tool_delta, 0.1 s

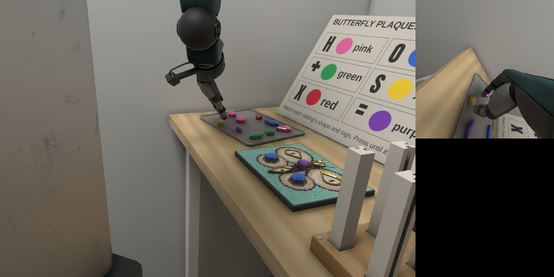R 37 222 738, 43 90 8, -19 0 98, 13, tips 15 27 125, 15 67 126, 7 43 74. Base. Camera 262, 1 37 93, 100 -3 0

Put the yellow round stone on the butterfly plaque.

R501500502500500500499t500500500i500500500m500500500 B500500500
